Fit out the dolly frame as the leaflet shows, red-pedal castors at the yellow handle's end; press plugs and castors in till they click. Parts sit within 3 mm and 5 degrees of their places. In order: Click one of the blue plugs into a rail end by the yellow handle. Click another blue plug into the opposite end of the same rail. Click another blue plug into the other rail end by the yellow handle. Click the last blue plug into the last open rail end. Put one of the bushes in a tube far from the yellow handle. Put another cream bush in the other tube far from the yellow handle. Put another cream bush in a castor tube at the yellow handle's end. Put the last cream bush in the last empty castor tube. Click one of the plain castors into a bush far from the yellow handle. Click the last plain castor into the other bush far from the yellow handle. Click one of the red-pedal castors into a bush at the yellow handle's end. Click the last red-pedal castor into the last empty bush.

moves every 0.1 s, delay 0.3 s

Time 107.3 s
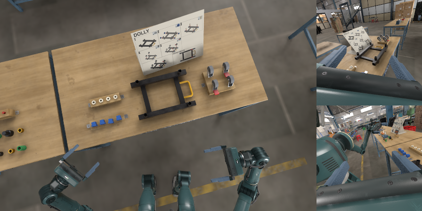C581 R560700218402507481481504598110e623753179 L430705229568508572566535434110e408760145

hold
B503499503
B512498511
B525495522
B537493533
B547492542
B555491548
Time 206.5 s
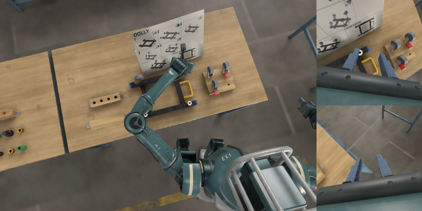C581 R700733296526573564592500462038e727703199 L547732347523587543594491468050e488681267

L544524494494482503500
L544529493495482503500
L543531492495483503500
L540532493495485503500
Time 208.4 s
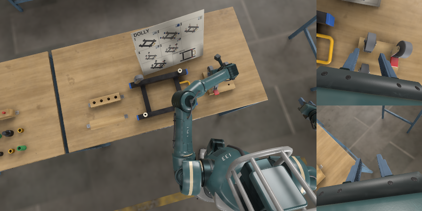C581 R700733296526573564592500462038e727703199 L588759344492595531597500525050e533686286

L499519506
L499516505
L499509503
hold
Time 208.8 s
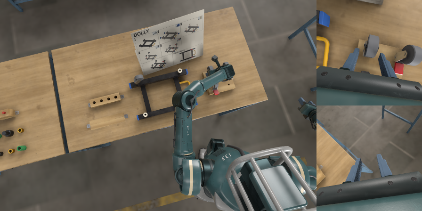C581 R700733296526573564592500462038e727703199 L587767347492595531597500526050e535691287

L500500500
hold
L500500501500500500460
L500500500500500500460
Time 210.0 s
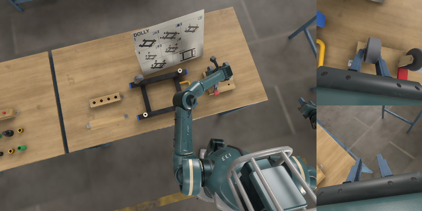C581 R700733296526573564592500462038e727703199 L586772348492595531597500526030e535694287

L500456500e498475494
L499450500
L496446499500502501500
L487451494500506500500
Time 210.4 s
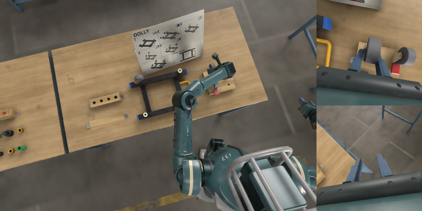C581 R700733296526573564592500462038e727703199 L586758348492595531597500526030e534686286

L477459488500511500500
L467476483500516500500
L461490480500518500500
L460498478500519500500
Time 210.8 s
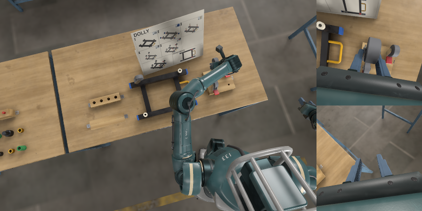C581 R700733296526573564592500462038e727704199 L581737345495594532598500517030e526676281

L460499477500520500500
L460500476500520500500
L460500476500519500500e451507473
L459500475500519500500e453508469
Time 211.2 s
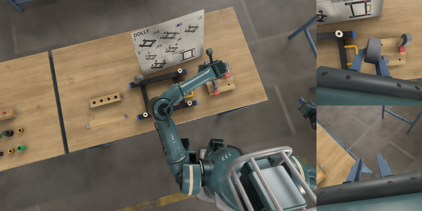C581 R700733296526573564592500462038e727704199 L565735336504594533599500489030e503674273

L459500474500519500500
L458500473500519500500
L458500472499519500500
L458499471499519500500
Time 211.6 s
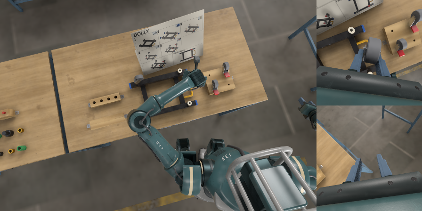C581 R700733296526573564592500462038e727703199 L548735325513594531592500462030e482679260

L458500471500520501500
L458501470500520501500
L457503470500519500500
L456506469500519500500
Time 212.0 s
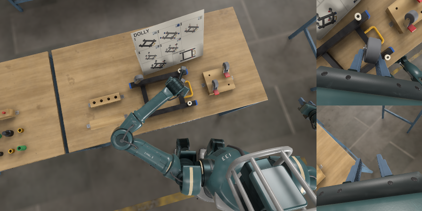C581 R700733296526573564592500462038e727703199 L530735312522594526578500437030e467688243

L455510468499519500500
L455513469499519500500
L456516470500519500500
L458517471500517501500
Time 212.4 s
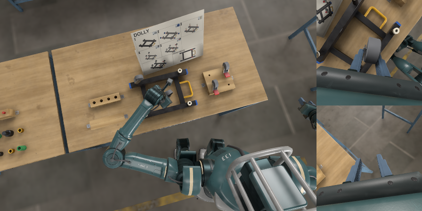C581 R700733296526573564592500462038e727703199 L511737298529594520557500418030e459700224

L460517472499516501500e501522471
L468514478499513500500
L477510485500509500500
L488505492500505501500
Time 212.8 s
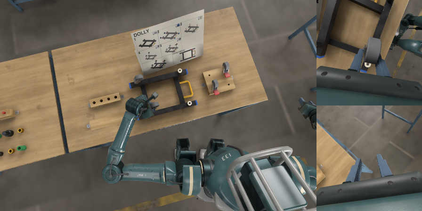C581 R700733296526573564592500462038e727703199 L494744285533594512534500406030e458710208

hold
hold
hold
hold
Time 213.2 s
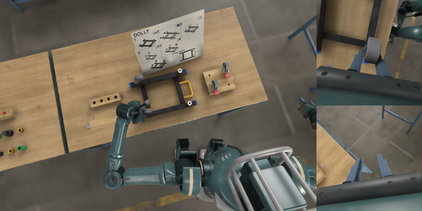C581 R700733296526573564592500462038e727703199 L488747281533594509525500403030e458713204

L501505500
L502510500500499500500
L502510499
L501508500
L500507500
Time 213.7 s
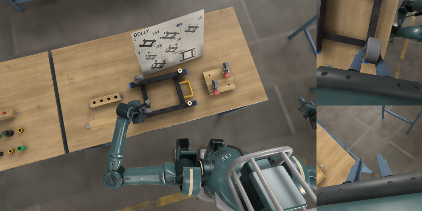C581 R700733296526573564592500462038e727703199 L488749281533594509526500403030e458713204

L500507500
L500505500
hold
hold
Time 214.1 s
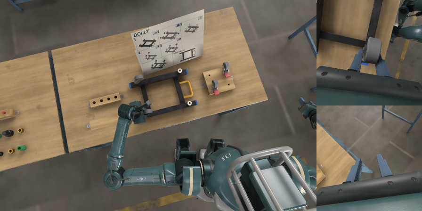C581 R700733296526573564592500462038e727703199 L488752281533594509526500404030e458714203

hold
L501504500
L501508500
L501510500
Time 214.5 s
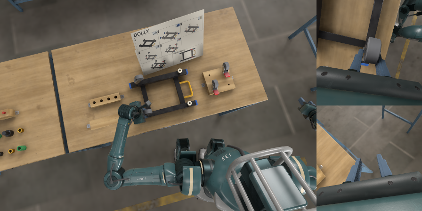C581 R700733296526573564592500462038e727703199 L488753281533594509526500404030e458714203

L500509500
L500510499
L500510499
L501511498
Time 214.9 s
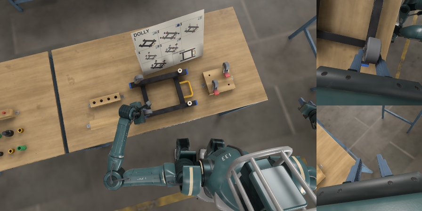C581 R700733296526573564592500462038e727703199 L488757281533594509526500404030e459714202

L500515497
L501516497
L501517497
hold
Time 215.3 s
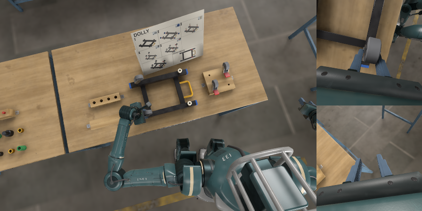C581 R701733296526573564592500462038e727703199 L488758280532594510526501404030e459714202

L501516497
L501512498
L501507499
L501502500
L501498501
L501497501
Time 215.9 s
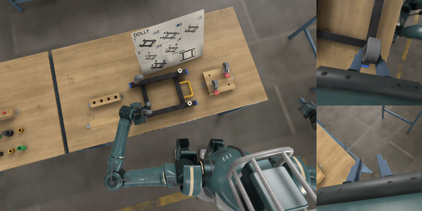C581 R701733296526573564592500462038e727703199 L488758281532594510526501404030e459714202

hold
hold
L500499500500500500500
hold
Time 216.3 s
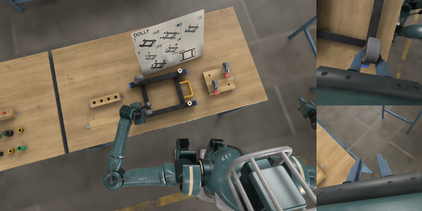C581 R700733296526573564592500462038e727703199 L488758281532594509526500404030e459714202

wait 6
L500500500500500500520
hold
hold
hold
hold
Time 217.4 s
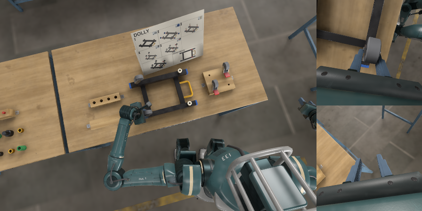C581 R700733296526573564592500462038e727703199 L488758281532594509526501404038e459713202

L497491499
L493477498499500499500
L489464497500500499500
L488458497
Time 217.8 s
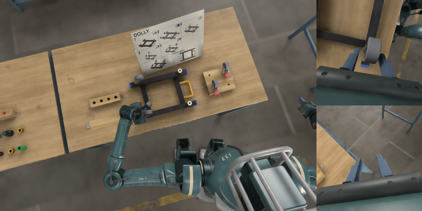C581 R700733296526573564592500462038e727703199 L488758280532594509526500404050e459713202

L502462501501497500500
L524473508502492499500
L541485514504487498500
L548495516504485498500
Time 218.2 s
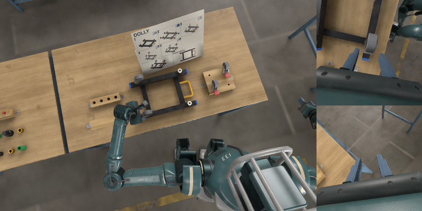C581 R700733296526573564592500462038e727703199 L484742280533594510527501404050e458712203

L551500518505483497500
L552501519505483496500
L552501518505483496500
L552500518506482497500
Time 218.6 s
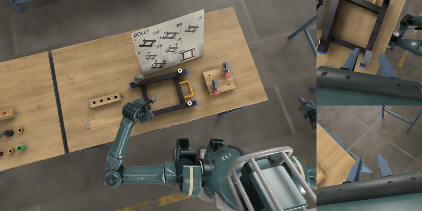C581 R700733296526573564592500462038e727703199 L501737286532593521545504411050e458708209

L552500518506482497500
L551500518506482496500e509475541
L549499518505482496500e514471546
L546498517506482496500e521469548
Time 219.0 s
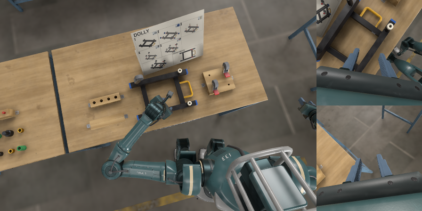C581 R700733296526573564592500462038e727703199 L523737294528589536566509426050e459701222

L545499515506482496500
L544498514506482496500
L544499514505481496500
L544499513505481496500e548476550
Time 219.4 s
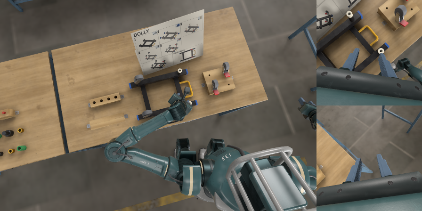C581 R700733296526573564592500462038e727703199 L544736302521585549584510446050e467689243

L542501512505482496500e552480545
L541504510506482496500e556486541
L540511509505482496500
L539518508505482496500
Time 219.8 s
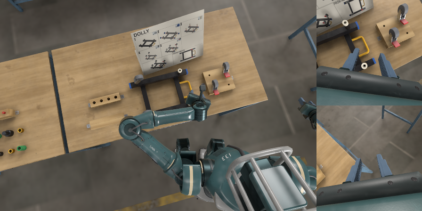C581 R700733296526573563592500462038e727703199 L562736308510580559595509471050e487679265

L539524506505482496500
L538531504505482496500
L536534504505483497500e564522519
L533535506505484497500e557525513
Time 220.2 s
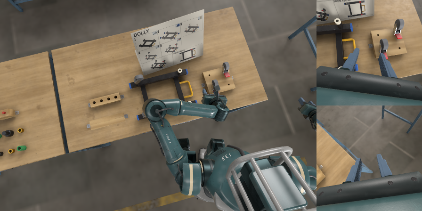C581 R700733296526573564592500462038e727703199 L579742312497575566600506498050e512680280

L523530508504488497500e541522507
L509523511
L501514511500498500500
hold
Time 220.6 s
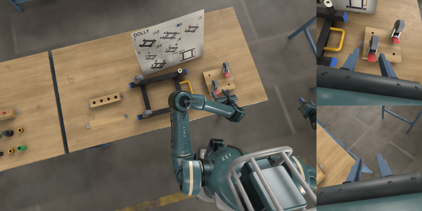C581 R700733296526573564592500462038e727703199 L594756314483570569597501523050e536690286

L500501501
hold
hold
L499505504500501499500
